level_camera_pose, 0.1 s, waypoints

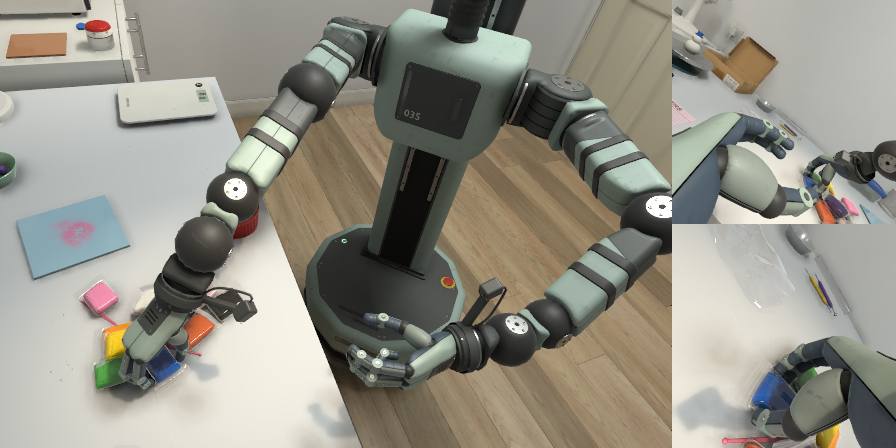R -174 606 302, 1 100 0, -71 1 -71, 38, tips 13 14 104, 20 65 105, 5 65 105, -9 34 56. L 93 496 301, -91 0 41, 41 0 91, 42, tips 13 -12 104, 20 -67 105, 5 -67 105, -9 -34 56. Camera 623, 8 70 71, 99 -11 0
R456652325501600500429501429038t500500500i500500500m500500500r500500500 L523624325409500541541500591042t500500500i500500500m500500500r500500500

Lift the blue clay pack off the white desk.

R456652325500600501429501430017t500505500i500495500m500495500r500500499 L523624325409501541541500591042
